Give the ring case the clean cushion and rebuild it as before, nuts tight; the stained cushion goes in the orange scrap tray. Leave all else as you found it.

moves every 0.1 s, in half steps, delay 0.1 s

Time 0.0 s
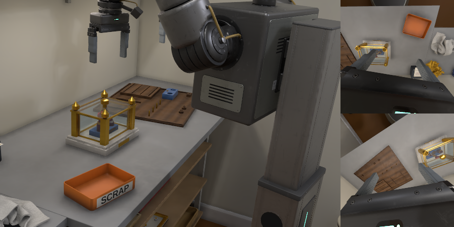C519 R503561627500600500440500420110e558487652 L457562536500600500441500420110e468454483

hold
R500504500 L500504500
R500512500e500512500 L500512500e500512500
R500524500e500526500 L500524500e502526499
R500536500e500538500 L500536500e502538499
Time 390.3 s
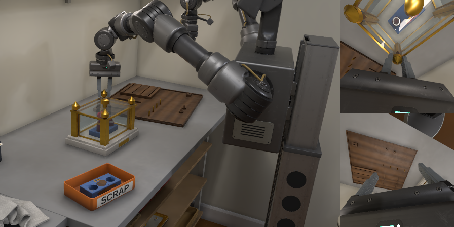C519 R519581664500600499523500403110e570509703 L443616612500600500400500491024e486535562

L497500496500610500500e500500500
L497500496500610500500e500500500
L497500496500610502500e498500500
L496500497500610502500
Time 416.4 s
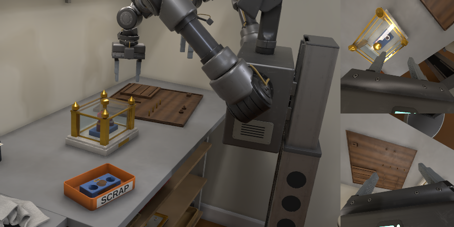C519 R519581664500600500523500403110e570509703 L466593592500600500598500518060e491511533

done
